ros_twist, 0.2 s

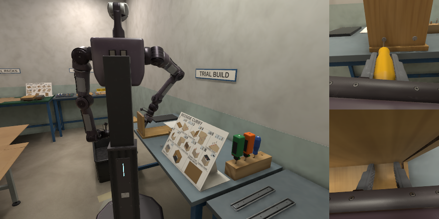R 344 -121 43, -13 50 -85, 97 25 0, 36. L 303 29 38, 27 -96 -1, -95 -27 -13, 27. Base. Camera -1054 -110 556, 96 -14 -24, -15 -99 0

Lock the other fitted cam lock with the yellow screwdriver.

right_twist: {linear: {x: 0.008, y: -0.035, z: -0.002}, angular: {x: 0.00, y: 0.00, z: 0.00}}
right_gripper: {position: 0.036}
left_twist: {linear: {x: -0.013, y: 0.046, z: 0.000}, angular: {x: 0.00, y: 0.00, z: 0.00}}
left_gripper: {position: 0.000}
cmd_vel: {linear: {x: 0.000, y: 0.000}, angular: {z: 0.00}}
